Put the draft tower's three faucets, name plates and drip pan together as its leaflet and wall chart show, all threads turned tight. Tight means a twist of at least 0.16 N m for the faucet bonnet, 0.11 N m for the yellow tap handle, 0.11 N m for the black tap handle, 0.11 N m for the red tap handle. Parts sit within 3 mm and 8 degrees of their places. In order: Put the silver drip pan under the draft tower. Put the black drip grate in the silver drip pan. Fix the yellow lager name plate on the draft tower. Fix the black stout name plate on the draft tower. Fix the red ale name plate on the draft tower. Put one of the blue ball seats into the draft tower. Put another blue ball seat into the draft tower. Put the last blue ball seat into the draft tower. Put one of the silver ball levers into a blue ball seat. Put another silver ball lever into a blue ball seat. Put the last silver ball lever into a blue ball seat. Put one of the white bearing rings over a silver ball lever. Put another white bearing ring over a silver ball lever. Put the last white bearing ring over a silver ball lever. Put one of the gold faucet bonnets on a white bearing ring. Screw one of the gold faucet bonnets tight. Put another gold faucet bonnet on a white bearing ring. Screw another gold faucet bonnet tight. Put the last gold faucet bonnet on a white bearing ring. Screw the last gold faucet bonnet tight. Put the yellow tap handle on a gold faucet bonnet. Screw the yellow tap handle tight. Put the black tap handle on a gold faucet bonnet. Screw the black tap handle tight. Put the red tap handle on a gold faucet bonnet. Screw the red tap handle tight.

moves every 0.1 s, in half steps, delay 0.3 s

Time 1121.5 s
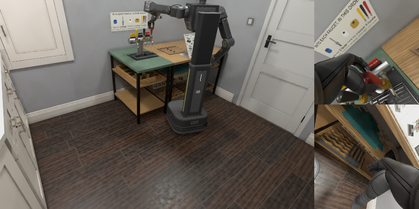C533 R677715779520598498460510591081t513490603i518589604m503590605r489590602l476588586e690611715 L495608834501600499570499428037t513486605i520436605m505436605r491466555l482467550e488544746

hold
Le502492504
Le505480509
Le507464510
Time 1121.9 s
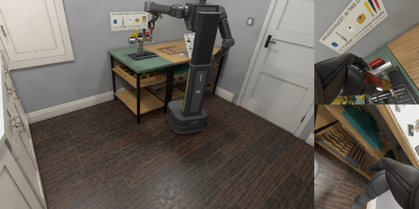C533 R677715779520598498460510591081t513490603i518589604m503590605r489590602l476588586e690611715 L494608834500600500576500435037t513486605i520436605m505436605r491466555l482467550e489544749

L504498498e511452512
Le515446515
Le515454515
hold
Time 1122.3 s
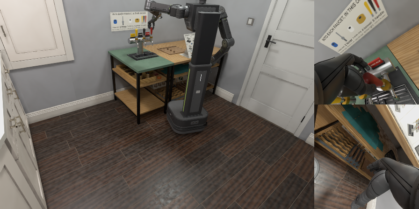C533 R677715779520598498460510591081t513490603i518589604m503590605r489590602l476588586e690611715 L495608834500600500576500435037t513486605i520436605m505436605r491466555l482467550e490542749

hold
hold
L501498497
hold
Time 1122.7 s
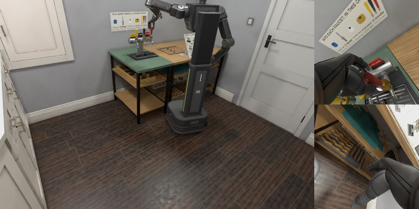C533 R677715779520598498460510591081t513490603i518589604m503590605r489590602l476588586e690611715 L495608834500600500576500435037t513486605i520436605m505436605r491466555l482467550e492534752

hold
L502500495t500498500i500502500m500502500
L502500490t500495500i500505500m500504500
Lt500495500m500504500
Lt500495500i500504500m500504500
Lt500496500i500504500m500504500
